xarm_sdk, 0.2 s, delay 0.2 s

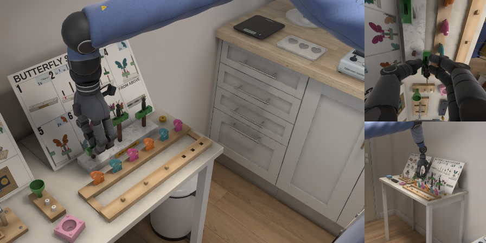R 790 250 111, -4 -1 -100, -96 -28 4, 11, tips 0 -17 176, 15 17 178, -15 16 178. Base. Camera 10 489 844, 65 -43 -63, -52 -85 6
arm.set_servo_cartesian([789.7, 250.2, 110.7, 177.5, 0.0, -73.5])
arm.set_gripper_position(62)
arm.move_thumb(0.0, -16.9, 176.1)
arm.move_index(15.2, 17.3, 177.6)
arm.move_middle(-15.2, 16.0, 178.3)
base.move(0.0, 0.0, 0.0)

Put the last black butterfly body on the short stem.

arm.set_servo_cartesian([825.8, 252.7, 92.2, 178.3, -0.3, -73.0])
arm.set_gripper_position(0)
arm.move_thumb(0.0, -5.9, 171.8)
arm.move_index(15.2, 9.5, 174.8)
arm.move_middle(-15.2, 7.3, 174.6)
